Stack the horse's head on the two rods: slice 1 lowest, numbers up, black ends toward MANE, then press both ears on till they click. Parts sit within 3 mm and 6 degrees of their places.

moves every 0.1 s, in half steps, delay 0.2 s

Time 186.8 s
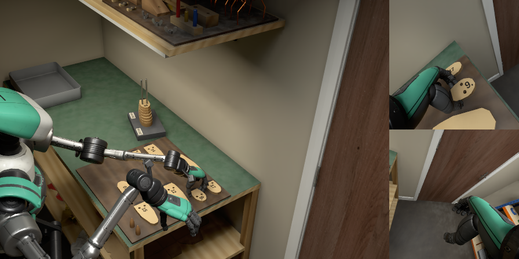C534 R498742485501600500600499505061t515509624i521585626m504585625r488586622l472588609e423739432 L514805594501600501418502443040t515484625i523427626m507432626r490460566l479460559e412766607

L500478500r500500497l501500497
L500458500t501481496i499510498m500509497r500500497
L500448500t501487498i500508499m500507498l501499498
L497454500500498500500r500500497l500500498
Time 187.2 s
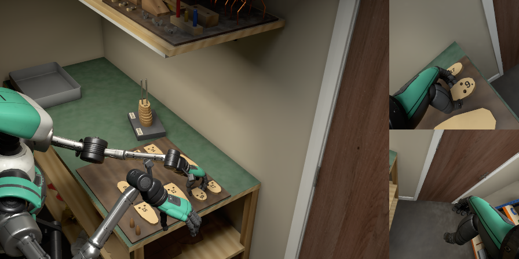C534 R499742485501600500600499505061t515509624i521585626m504585625r488586622l472588609e423739432 L514803594501600501418502443038t515482624i523427625m506431625r490460563l479460557e412765607

L500470500l500500498
L500488500m500507498r500499497l500500498
hold
Lr500499497l500499498
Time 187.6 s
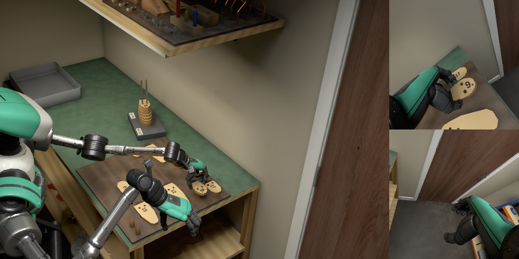C534 R498742485501600500600499505061t515509624i521585626m504585625r488586622l472588609e423739432 L514795594502600501418502442038t515482624i524428626m506431625r490460560l479460554e413762608

L497496503
L491486513500502500500
L481474529r500499499l500499499
L467464554500504500500
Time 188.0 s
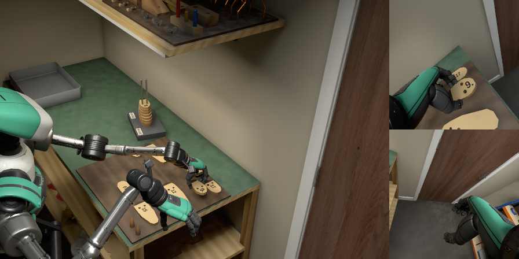C534 R498742485501600500600499505061t515509624i521585626m504585625r488586622l472588609e423739432 L514794595502600501418502443038t515482624i524428626m507431625r490459557l478459552e413762608

L456456571500506500500
L450454584500506500500t501485497i498508498r500499499e465510579
L447456587499506501500t502483497i498509498m500508498
L446456589499506501500t502482497i499510498
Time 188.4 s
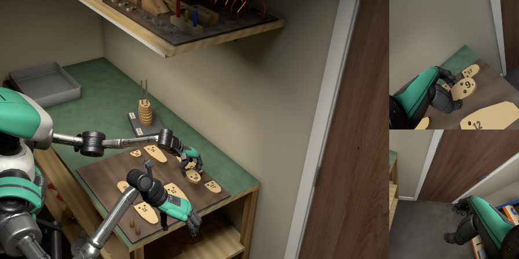C534 R499742485501600500600499505061t515509624i521585626m504585625r488586622l472588609e423739432 L507787606502600501416502445038t515482624i524428626m507432625r490458556l478458551e409765618

L446456589499506501500t502481496i499510498m500509497
L447456590501506501500
L446458589501506501500
L446456589500506500500t501484497i499509498m499507497
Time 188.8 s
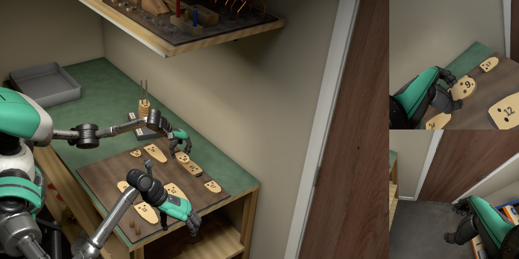C534 R498742485501600500600499505061t515509624i521585626m504585625r488586622l472588609e423739432 L495778624502600500414502449038t515482624i524428625m507432625r490457556l478458551e401767633

L446456589499506501500t501486498i499508499m499506498
L446458589499506501500
L447458587500506500500e455480549
L447458587501506501500
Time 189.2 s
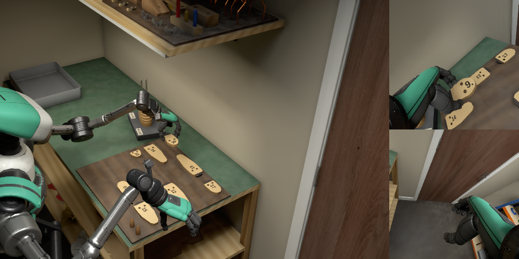C534 R498742485501600500600499505061t515509624i521585626m504585625r488586622l472588609e423739432 L484769643502600500412502453038t515483624i524428626m506432625r490457556l478458551e391766644

L446456589501506501500
L446456589500506500500
L447458587500506500500
L447458587500506500500
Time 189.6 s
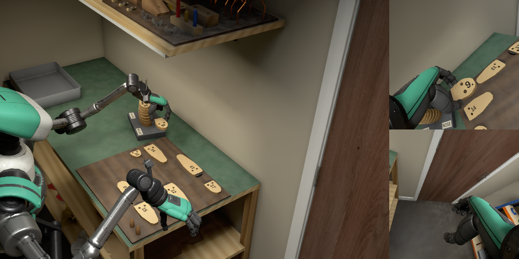C534 R498742485501600500600499505061t515509624i521585626m504585625r488586622l472588609e423739432 L472760661502600501410502457038t515483624i523428626m506432625r490457556l478458551e382762653

L447458587500506500500t501485497i499508498
L444456587501506501500
L444456587501506501500t501483497i499509498m500507498
L446458589500504500500t501481497i499510498m500508498
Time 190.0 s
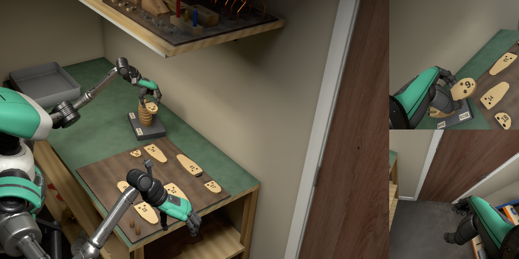C534 R498742485501600500600499505061t515509624i521585626m504585625r488586622l472588609e423739432 L461752679502600500408502461038t515483624i523428626m506432625r490457556l478458551e374757659

L447460587500504500500
L447464584500506500500t501481496m500508497
L451468580500506500500
L462482562
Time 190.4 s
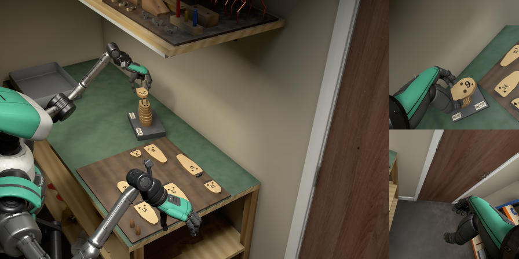C534 R498742485501600500600499505061t515509624i521585626m504585625r488586622l472588609e423739432 L450743697502600500406502465038t515482624i523428626m506432626r490457556l478458551e369750663

L476494541501502501500
L488500519t500484497i499509498m500507498
L496500507t500486498i499508498m500506498
hold
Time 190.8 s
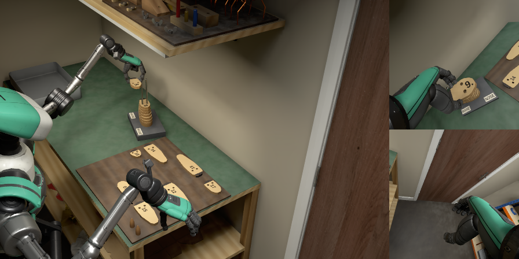C534 R498742485501600500600499505061t515509624i521585626m504585625r488586622l472588609e423739432 L442740709501600500405501467038t515482624i523428626m506432625r490457556l478458551e367745664

hold
Li499507499
hold
hold
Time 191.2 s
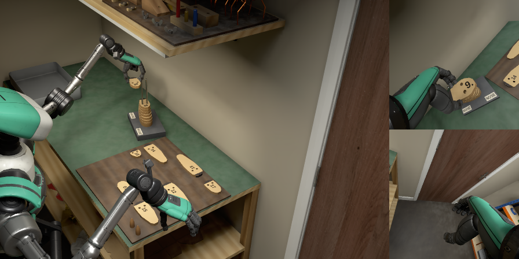C534 R498742485501600500600499505061t515509624i521585626m504585625r488586622l472588609e423739432 L442740709501600501405502467038t515483624i523428625m507432625r490457556l478458551e367745664

L501498499
hold
hold
L499500499
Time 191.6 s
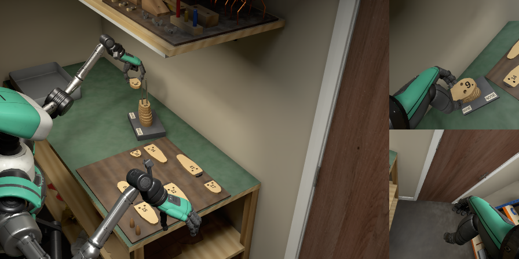C534 R498742485501600500600499505061t515509624i521585626m504585625r488586622l472588609e423739432 L442740709501600501405502467038t515483624i523428626m507432625r490457556l478458551e367745664

hold
B499503500
B496512500
B492524499
B490533499
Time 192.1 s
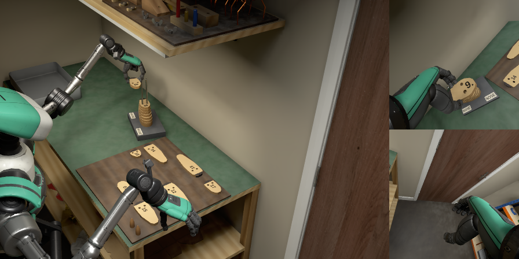C534 R498742485501600500600499505061t515509624i521585626m504585625r488586622l472588609e423739432 L442740709501600501406501467038t515483624i523428626m507432625r490457556l478458551e367745664

B489537499
B490533500
B492523499
B497510500
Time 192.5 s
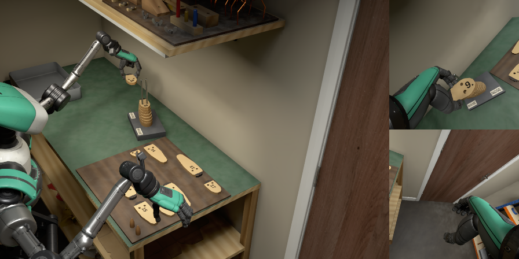C534 R491742496501600500600499505061t515509624i521585626m504585625r488586622l472588609e416739443 L435740720501600501405502467038t515483624i523428626m507432625r490457556l478458551e360745675

hold
hold
hold
hold
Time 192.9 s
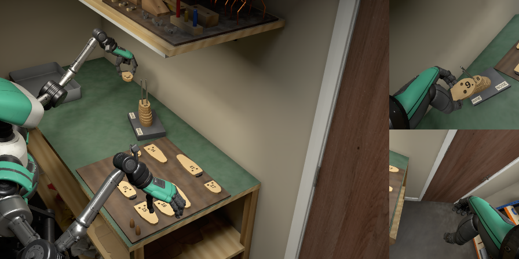C534 R487741502501600500600499505061t515509624i521585626m504585625r488586622l472588609e412739448 L432740725502600501405502468038t515483624i523428626m507432625r490457556l478458551e357745681

hold
hold
hold
L503498497
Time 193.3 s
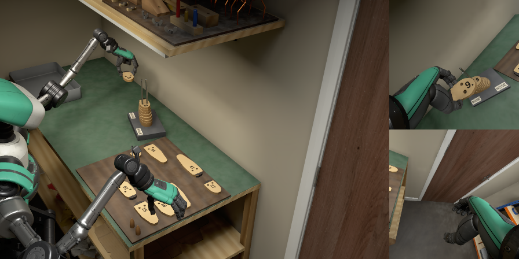C534 R488742501501600500600499505061t515509624i521585626m504585625r488586622l472588609e413739448 L432740725501600501405502468038t515483624i523428626m507432625r490457556l478458551e357745680

hold
hold
hold
hold
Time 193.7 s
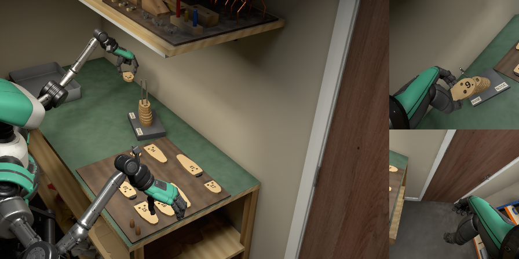C534 R488742501501600500600499505061t515509624i521585626m504585625r488586622l472588609e413739448 L433740725501600501405501468038t515483624i523428626m507432625r490457556l478458551e357745680

hold
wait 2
L517500502t502485498
L536500505
L553500508500502500500
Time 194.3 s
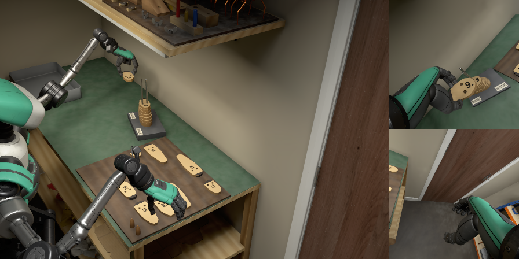C534 R488742501501600500600499505061t515509624i521585626m504585625r488586622l472588609e413739448 L433740725501600501405501468038t515483624i523428626m507432625r490457556l478458551e357745680

L561500507
L561500507500502500500t501485497i499508498
L553502508t501483497i499509498
L533506506t501481497i499510498m500507498
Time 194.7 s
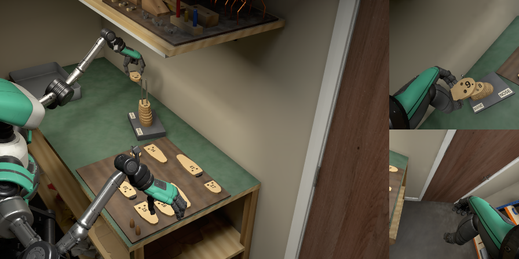C534 R488742501501600500600499505061t515509624i521585626m504585625r488586622l472588609e413739448 L442740726501600500405501468038t516483625i523428626m507432625r490457556l478458551e366740678

L516512504t501480496m500508498
L504516501501500499500t501483497i499509498m500507498
L501516501t500486497i499508498m499506498
L500510500
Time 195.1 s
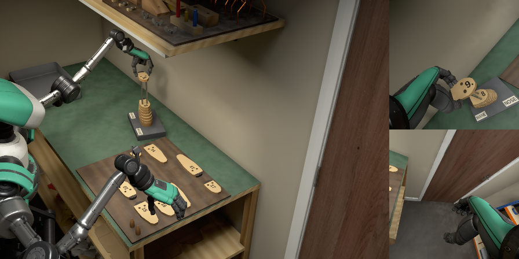C534 R488742501501600500600499505061t515509624i521585626m504585625r488586622l472588609e413739448 L450741728501600500405501469038t516482625i523428626m507432626r490457556l478458551e372736675

hold
Lt501486498
hold
hold
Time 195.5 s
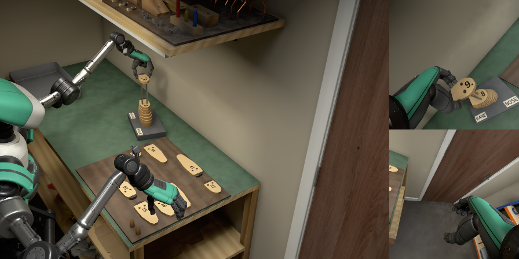C534 R488742501501600500600499505061t515509624i521585626m504585625r488586622l472588609e412739448 L450744728502600501405502469038t515483624i523428625m506432626r490457556l478458551e372738675

hold
L500502500
L500516500
L499536501
L499560501
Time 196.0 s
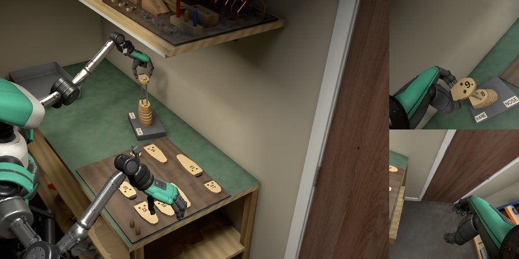C534 R488742501501600500600499505061t515509624i521585626m504585625r488586622l472588609e413739448 L450744728502600501405502469038t515483624i523428625m506432626r490457556l478458551e372738675

L500576500
L500586500
L499584501
L500574500
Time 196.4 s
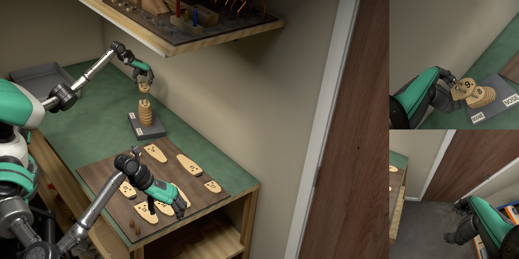C534 R488742501501600500600499505061t515509624i521585626m504585625r488586622l472588609e413739448 L450758728502600501405502469038t515483624i523428625m506432626r490457556l478458551e368746676

L500560500
L500544500
L499532499
L500518500
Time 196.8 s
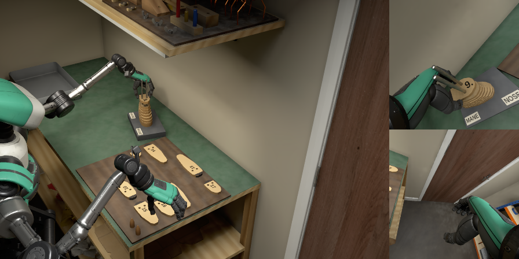C534 R488742501501600500600499505061t515509624i521585626m504585625r488586622l472588609e413739448 L450772728501600500405501469038t515483624i523428625m506432626r490457556l478458551e364754676

hold
hold
hold
Lt501489498i500505499m500505498
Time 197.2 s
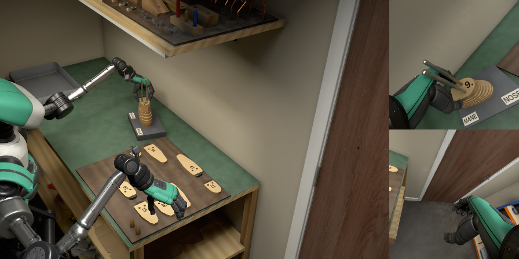C534 R488742501501600500600499505061t515509624i521585626m504585625r488586622l472588609e413739448 L450776728502600500405502469038t515483624i523428625m506432626r490457556l478458551e363756676

L499500499t500496500i500502500m500502500
Lt500501500i500499500m500499500
Lt500501500i500499500m500499500
Lt500502500i500498500m500498500
L499498501t500502500i500498500m500497500
L499478504500504500500t500505500i500495500m500493500r500501502l500501501
L499454507500510500500t500509500i500489500m500485500l500500503
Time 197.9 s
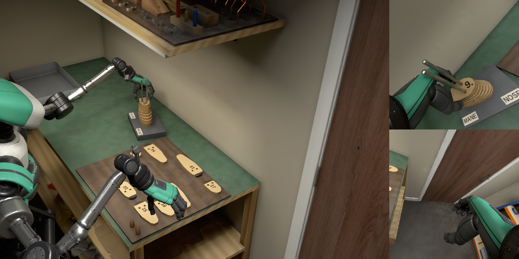C534 R488742501501600500600499505061t515509624i521585626m504585625r488586622l472588609e413739448 L450776728502600500405502469043t515485624i523426625m506430626r490457556l478458551e363757676

L501426501500520500500t500510500i500488500m500484500r500501505l500501504
L505406491500532500500t500505500l501503504
L506394478500538500500r500501507l501502505
L506394467500540500500r500501505
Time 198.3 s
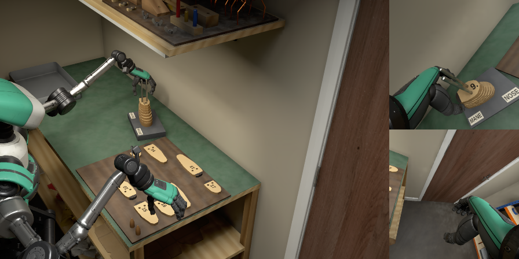C534 R488742501501600500600499505061t515509624i521585626m504585625r488586622l472588609e413739448 L450765729502600500402502479066t515495625i523414625m506414626r490459559l478459554e366751676

L502400453499542501500r500501503
L497410441499542501500r500500502l500500502
L488432424499542499500
L480456409499542499500
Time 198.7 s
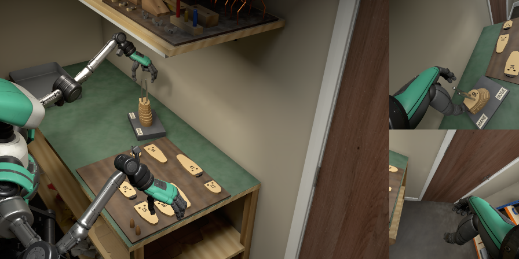C534 R488742501501600500600499505061t515509624i521585626m504585625r488586622l472588609e413739448 L451744721501600499400501509068t515495625i523412625m506411626r490460565l478461559e375734673

L473484399499544501500
L470504397497544503500e481556509
L470522397497544503500e467554516
L471532395496546502500e457544520
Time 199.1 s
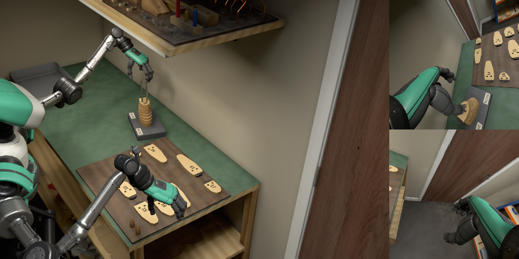C534 R488742501501600500600499505061t515509624i521585626m504585625r488586622l472588609e413739448 L448736701501600499408502539068t515495625i523412625m506411626r490460566l478461560e375736673

L474538395496548502500e456532519
L478540396496548502500e460520517
L484542396497548503500e467510513
L488546394497550503500e485510505
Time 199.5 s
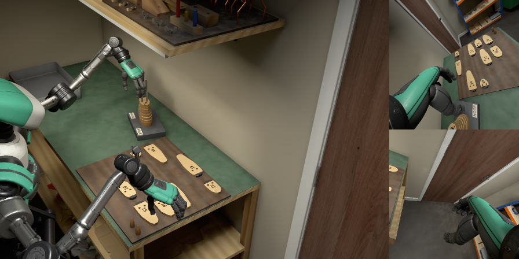C534 R488742501501600500600499505061t515509624i521585626m504585625r488586622l472588609e413739448 L442742680500600498426501567068t515495625i523412625m506411626r490460566l478461560e367745676

L494546394497550503500e505518494
L498548395497550503500e522526485
L502550397497552503500e529518483
L504550398497552503500e532514480
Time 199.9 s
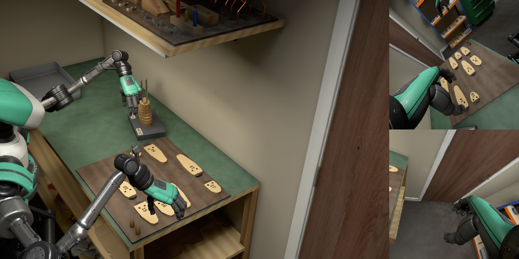C534 R488742501501600500600499505061t515509624i521585626m504585625r488586622l472588609e412739448 L440751659498600498454501589068t515495625i523412625m506411626r490460566l478461560e364747677

L505550399499552501500e540516474
L507552401499552501500e545510471
L508556402499554501500e547510467
L510556403499554501500e549502464
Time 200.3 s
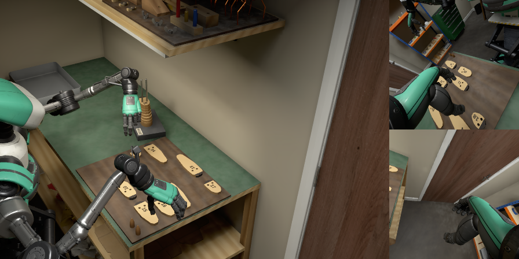C534 R488742501501600500600499505061t515509624i521585626m504585625r488586622l472588609e413739448 L442761637496600499490501600068t515495625i523412625m506411626r490460566l478461560e371751673

L508558405499556501500e553504457
L509560408500556500500e554498452
L507562409500556500500e556494448
L509562410500556500500e555492439
